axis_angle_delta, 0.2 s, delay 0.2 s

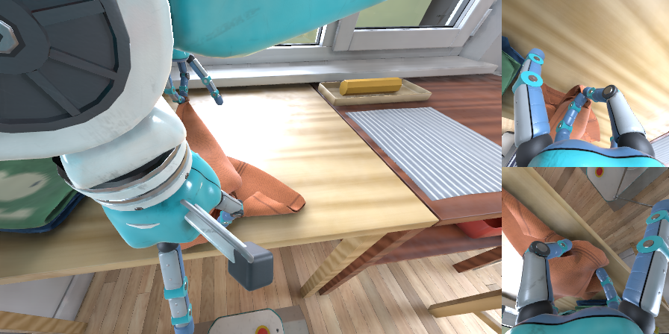R 274 44 45, 20 0 -98, 1 100 0, 55, tips 0 -34 123, 97 0 108, 0 34 123, -95 0 110. L 541 79 89, 0 0 -100, 97 -25 0, 0, tips 0 4 120, 76 0 122, 0 -5 118, -78 0 121. Base. Head -8 45. Camera 158 -11 253, 70 -10 -71, -14 -99 0

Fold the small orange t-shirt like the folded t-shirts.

right position: 0.3 0.1 -2.3; gripper: 5.4; thumb: 0.0 0.1 0.0; index: 0.0 0.0 0.0; middle: 0.0 -0.1 0.0; ring: -0.1 0.0 -0.1
left thumb: 0.0 -2.2 -2.0; index: 0.0 0.0 0.0; middle: 0.0 2.9 -2.8; ring: 0.0 0.0 0.0
head: -0.1 -0.1
